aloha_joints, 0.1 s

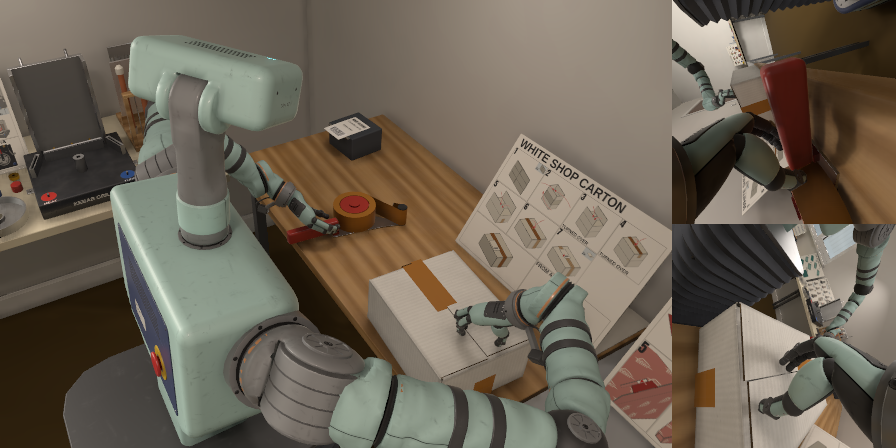R joints 65 52 -65 91 -85 74 68, 464 -104 134, 19 19 -96, -58 82 4, 52, tips 13 7 105, 18 72 105, 3 72 105. L joints 31 85 -75 88 14 44 -41, 437 413 42, 83 -9 -55, 11 99 0, 41, tips 13 -13 104, 18 -66 106, 4 -66 106. Torso joints 273. Base. Camera -122 -609 997, 38 67 -64, 87 -49 0
[0.540, 1.485, -1.305, 1.531, 0.238, 0.767, -0.720, 0.51, 0.013, -0.013, 0.104, 0.018, -0.066, 0.106, 0.004, -0.066, 0.106, 1.133, 0.912, -1.136, 1.588, -1.488, 1.286, 1.186, 0.64, 0.013, 0.007, 0.105, 0.018, 0.072, 0.105, 0.003, 0.072, 0.105, 0.273, 0.000, 0.000, 0.000]

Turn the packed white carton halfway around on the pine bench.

[0.596, 1.585, -1.323, 1.654, 0.199, 0.753, -0.607, 0.76, 0.013, -0.003, 0.104, 0.018, -0.075, 0.106, 0.004, -0.077, 0.106, 1.114, 0.899, -1.053, 1.498, -1.394, 1.274, 1.192, 0.73, 0.013, 0.003, 0.104, 0.018, 0.076, 0.105, 0.003, 0.074, 0.105, 0.273, 0.000, 0.000, 0.000]
